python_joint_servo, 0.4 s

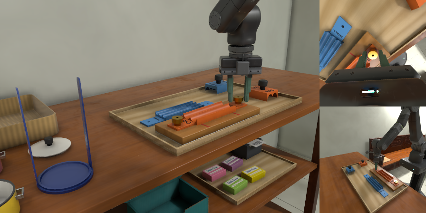R joints 0 45 88 0 47 -146, 558 -68 58, 0 0 -100, -57 -82 0, 35. Torso joints 444. Camera -15 535 322, 81 -47 -33, -52 -86 -4
arm.servo_j([0.008, 0.782, 1.538, 0.004, 0.819, -2.542])
arm.gripper.move(0.035)
torso.move(0.444)

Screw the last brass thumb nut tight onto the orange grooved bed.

arm.servo_j([0.009, 0.785, 1.536, 0.004, 0.821, -2.940])
arm.gripper.move(0.000)
